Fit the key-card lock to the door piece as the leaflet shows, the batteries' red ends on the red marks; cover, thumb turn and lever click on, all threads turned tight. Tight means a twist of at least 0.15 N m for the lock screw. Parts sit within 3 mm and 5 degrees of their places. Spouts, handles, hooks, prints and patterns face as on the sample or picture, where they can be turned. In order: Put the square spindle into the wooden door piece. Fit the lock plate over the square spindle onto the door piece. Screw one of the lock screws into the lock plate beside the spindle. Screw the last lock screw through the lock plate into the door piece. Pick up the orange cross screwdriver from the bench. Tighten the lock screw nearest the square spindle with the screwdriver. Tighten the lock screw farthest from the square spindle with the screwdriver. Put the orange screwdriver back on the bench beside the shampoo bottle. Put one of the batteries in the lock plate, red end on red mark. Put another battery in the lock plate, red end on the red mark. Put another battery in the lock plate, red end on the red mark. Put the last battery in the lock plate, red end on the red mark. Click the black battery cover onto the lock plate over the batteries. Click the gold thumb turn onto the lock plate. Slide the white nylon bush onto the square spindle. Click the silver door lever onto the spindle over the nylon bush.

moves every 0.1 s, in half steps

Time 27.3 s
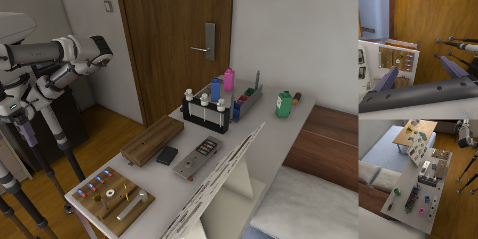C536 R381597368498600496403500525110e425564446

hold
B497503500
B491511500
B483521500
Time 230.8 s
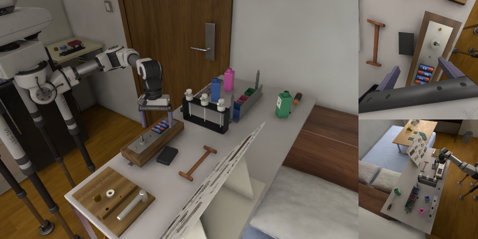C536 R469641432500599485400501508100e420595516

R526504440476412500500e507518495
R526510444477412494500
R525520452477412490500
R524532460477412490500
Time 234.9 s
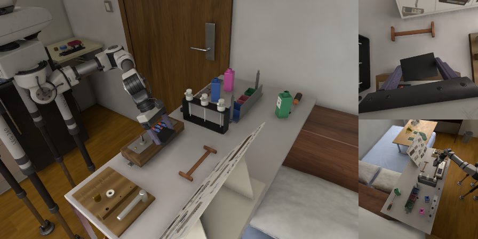C536 R477646422539589478450500413085e418595520

R480472600500516500500
R477502606500516502500
R480518600500516502500e427538571
R485536571
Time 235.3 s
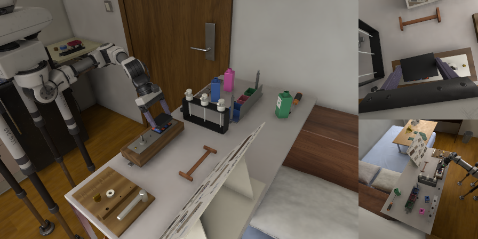C536 R473641441536589473441500419085e403598536

R492546535500506500500
R497536510
hold
hold
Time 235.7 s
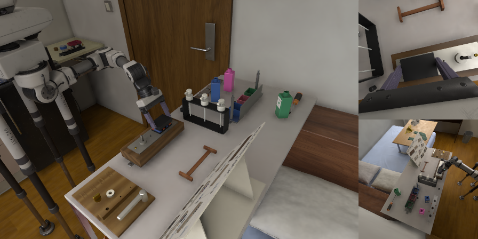C536 R471648448535589472438500422085e399603539

hold
hold
R500506500
R500514500
R500524498
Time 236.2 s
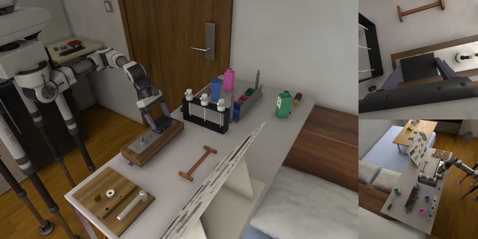C536 R471649448535589472438500422085e399604539

R500530498
R500534500
R500534500
R500530500502500502500
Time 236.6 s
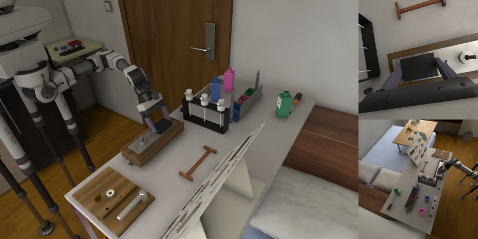C536 R471653448536589471438500422085e399606539

hold
hold
R500514500
R500502500
R500498500
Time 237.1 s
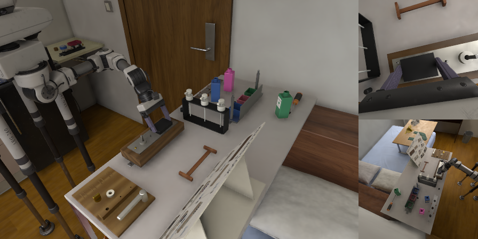C536 R471653448536589471438500422085e399606539

hold
hold
R500498500502500502510
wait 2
R500500500
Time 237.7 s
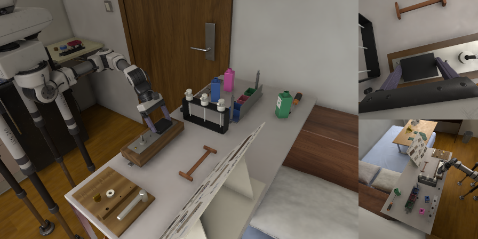C536 R471653448536589472438500422087e399606539

hold
hold
R500496500
R498474498
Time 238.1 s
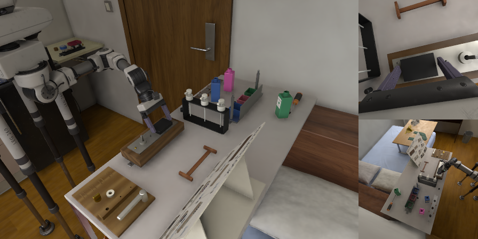C536 R471652448535589472438500422095e400605539

R495450491498500500460
R479438466498502498460
R462444440496504496460
R448464416496504496460
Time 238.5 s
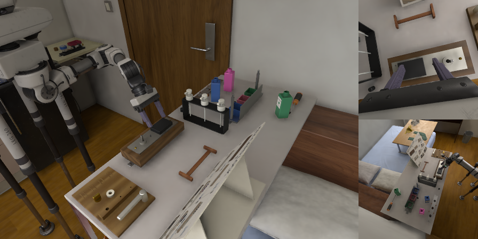C536 R466641440536588470437500423065e401600537

R443486408496502496467
R441498404496502496500
R439500403496502496500
R439500403496504496500
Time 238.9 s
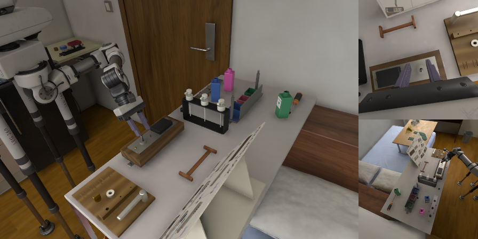C536 R454640421538587468436500423039e410596529

R439500403496504496500
R439500403494504495500
R437500403494502495500
R437498403494502495500
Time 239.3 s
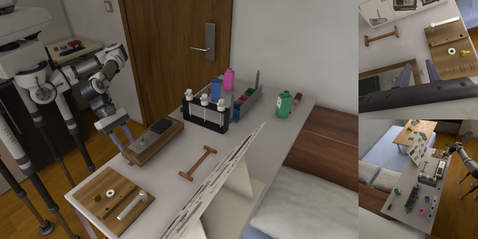C536 R441640402540584465434500425039e420593516

R439498403496502496500
R439500403496504496500
R439502403496504496500
R439508403494504495500
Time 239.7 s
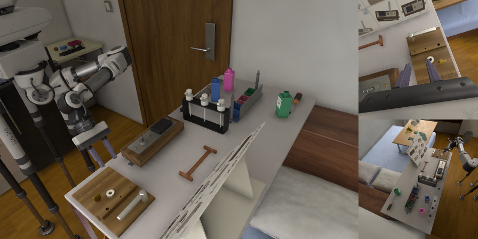C536 R429640383542582462432501426039e430590495

R443518408494502495500
R452546423496502496500
R462568440496502496500
R477574466
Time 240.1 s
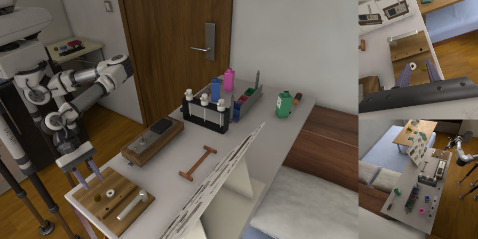C536 R420650369544580459431501427039e435592475

R489562485498502500500
R498536498
R500514500
hold
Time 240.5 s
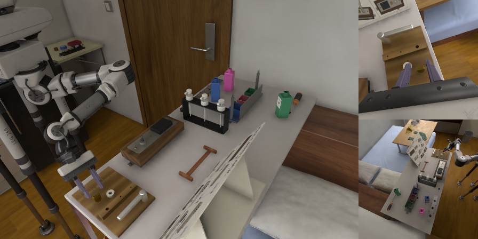C536 R419657368544580458431500428039e436597472

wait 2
R500512500500494500500
R500522500500490498500
R500530500500488498500
R500530500500492500500
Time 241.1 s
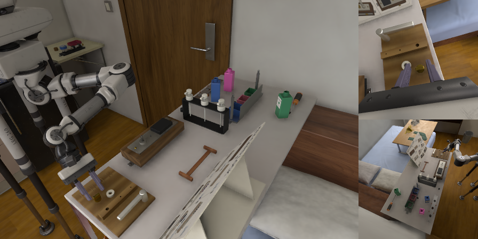C536 R419660368546579460434501425039e436599469

R500530500
R500528500
R500518502
hold
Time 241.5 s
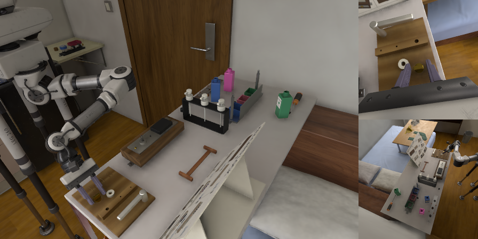C536 R419665368547580462436500423039e436603468

hold
R500500500500500500461
hold
hold
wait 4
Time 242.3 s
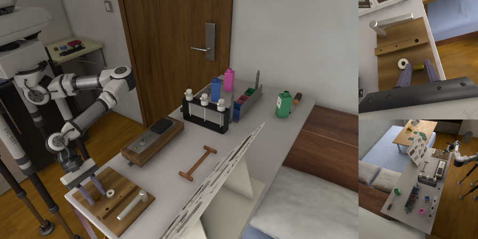C536 R419666368547580462436500423035e436603468

hold
hold
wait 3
R500474500
R500446500
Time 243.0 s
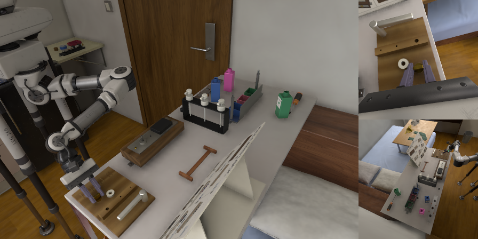C536 R419664368547580462436500423024e436602468

R504414504
R509400513
R521400534
R534416558500498500500e482454583
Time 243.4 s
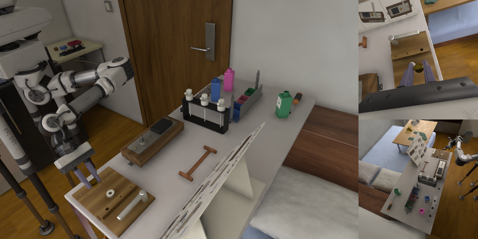C536 R421646371547580461436501423024e435593474

R548448579
R557474592
R560492599
R560498599
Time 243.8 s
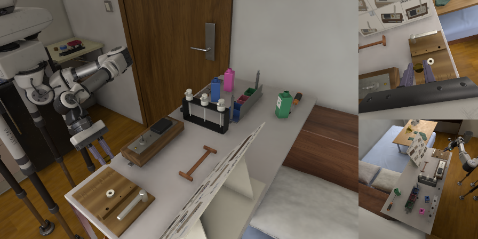C536 R430639386547580462436500423024e429591498

R560500599
R562500601
R562500601500498500500
R560500601
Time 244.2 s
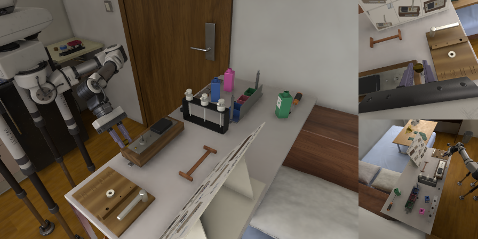C536 R444639408547579461437500423024e417595521

R560500599e427516581
R560504599e426516575
R555520592
R548540579
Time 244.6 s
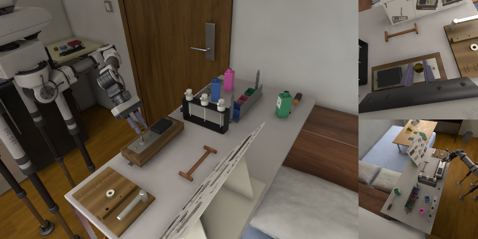C536 R455639425547579461437500422024e403600536

R531554551
R516556526
R503536506
hold
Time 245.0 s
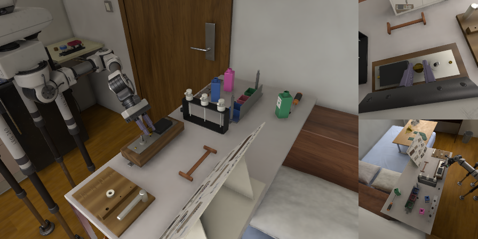C536 R460650434547579461437500422024e398606540

hold
R500500500
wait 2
R498502500
R498502500498502498500
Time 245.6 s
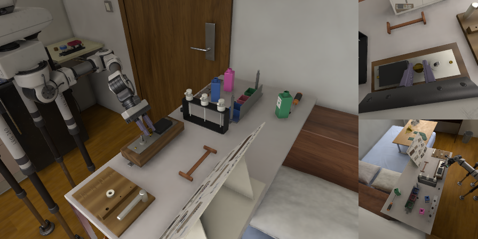C536 R460650434547579461437500422024e398607540

R498504500
R500508500
R500516500
R500522500
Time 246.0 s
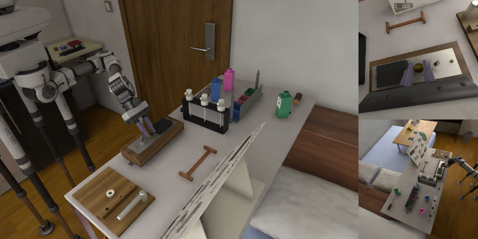C536 R460652434548578460436500423024e398608540

R500526500
R500530500
R498528500
R498528500
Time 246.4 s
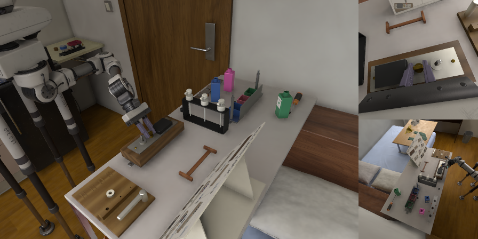C536 R460653434549577460436500423024e397610541

hold
hold
R498514500
R498502500
R498498500
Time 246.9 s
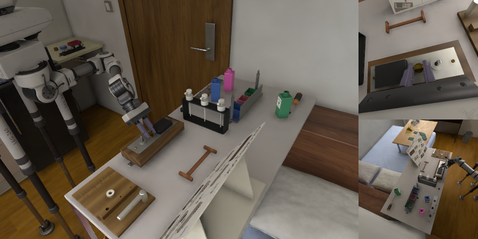C536 R460653434549578460436500423024e397610541

hold
hold
R498498500500500502510
R498498500500500502509
hold
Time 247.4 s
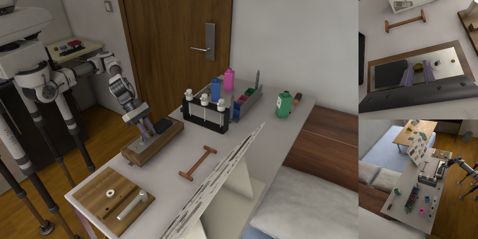C536 R460653434548578461437500423026e398609540

hold
R500496500
R500474498
R495446489500502500508
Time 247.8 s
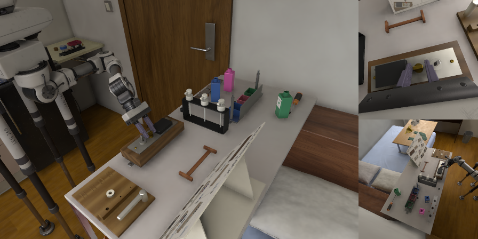C536 R460651433547579460436499423033e398608540

R483424466500504500500
R470424439500506500500
R457448411500508500500
R450476396500508500500
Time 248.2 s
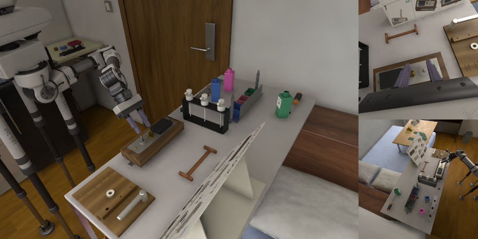C536 R455638423546579459434500425041e405599534

R447494390500508500500e574470421
R445500388500506500500
R443502388500506500500
R445502388500506500500
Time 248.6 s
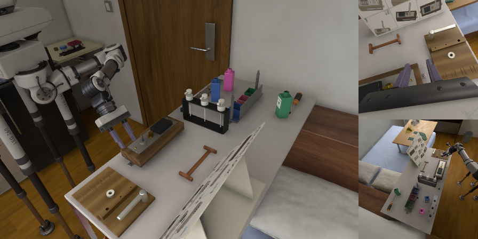C536 R443637401544579457430500428041e420594517

R447502390500508500500
R447510392500508500500
R452536401500508500500
R458562415500506500500
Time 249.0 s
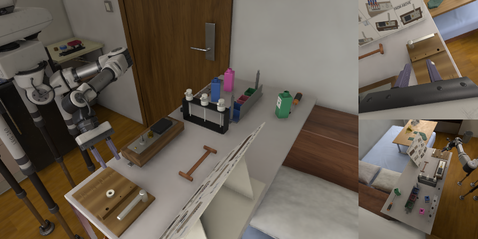C536 R433640380542579456427500432041e431592494

R473582445500506500500
R485586472
R495576491
R498560498
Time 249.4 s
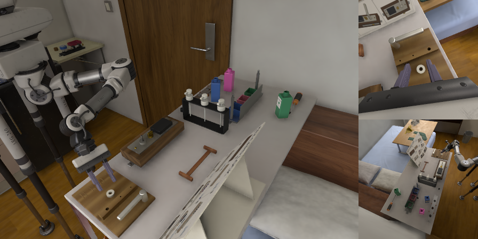C536 R429654373541579455425501434041e434601484

R500534500
hold
hold
R500500502
hold
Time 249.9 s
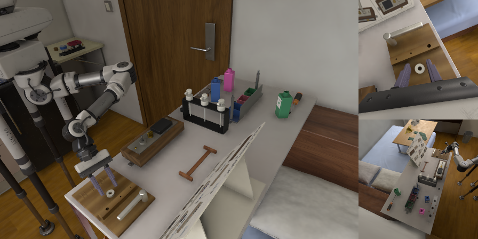C536 R429660373541579455425500434041e435604484

hold
hold
R502510500
R502522500e502506504
R500528500
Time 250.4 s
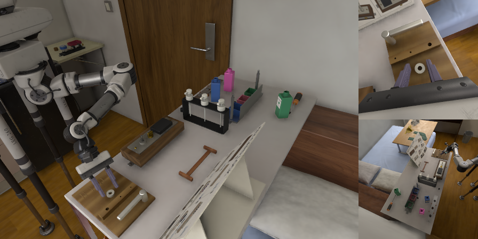C536 R429663373540579454425500434041e435605484

R500524500
hold
hold
R500500500
R500500500498500500460
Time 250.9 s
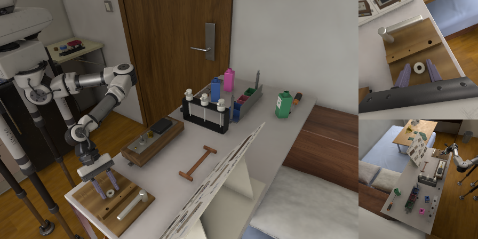C536 R429666373541579455425500434041e435606484

hold
hold
hold
R500502500
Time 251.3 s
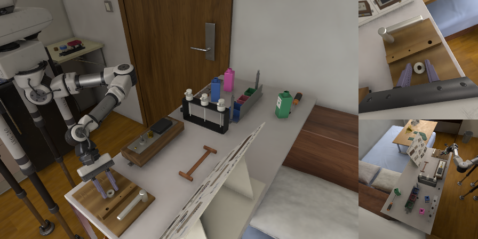C536 R429666373541579454425500434027e435606484

hold
hold
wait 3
R500478500
R500450500
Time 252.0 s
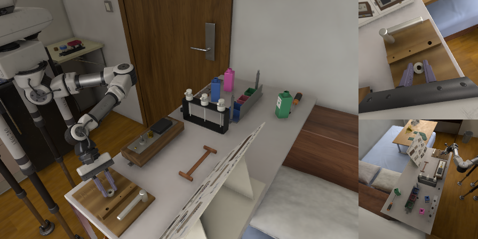C536 R429663373541579454425500434026e435606485

R503418506500496500500
R507404515500492500500e491438509
R516406538500484500500
R528420559500478500500
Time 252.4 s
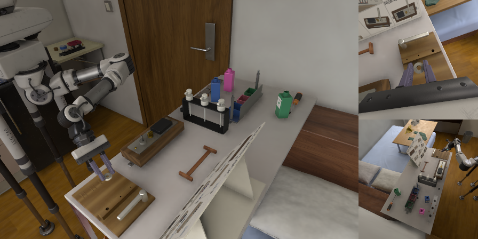C536 R431645378544579457430500428026e433595488

R540448584500474500500
R544472597500474500500
R548492603500474500500
R548498603502476500500
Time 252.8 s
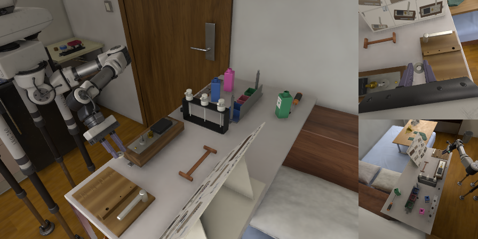C536 R440640396551579465444500417026e427592504

R548500605502476500500
R546500605500476500500
R546500605500476498500e444504579
R544502599500476498500e445500569
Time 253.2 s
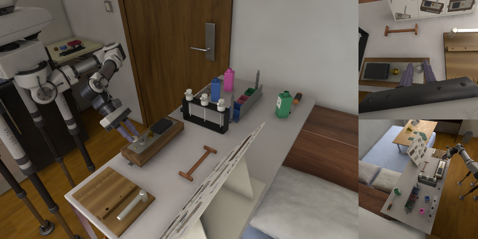C536 R449640415555579473456500410026e417593521

R535512576500480500500
R521522548500486500500
R510518523
hold
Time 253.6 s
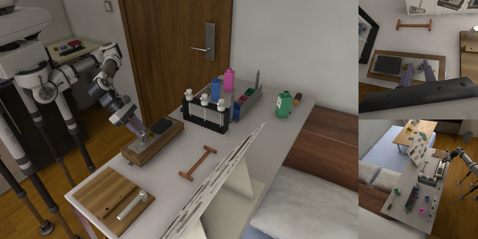C536 R454643426558579479466500406026e411595528

hold
hold
hold
R500506498
R498512498500500502500
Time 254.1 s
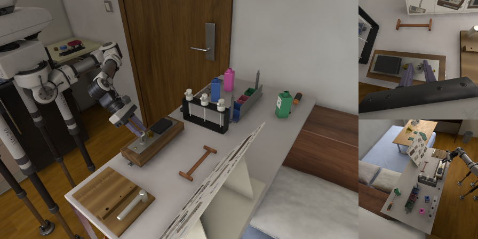C536 R454644426558579479466500406026e411595528

R498520498
R500524500
R500526500
R500526500
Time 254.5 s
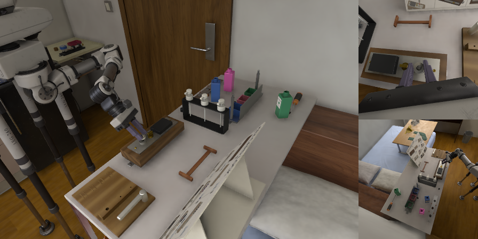C536 R454648426557579479466500406026e411597528

R500526500
R500524500
R500516500
hold
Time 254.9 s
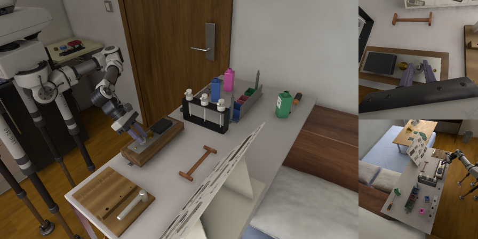C536 R454651426558579478466499406026e411600528

hold
R498506500502500500510
hold
hold
R500506500
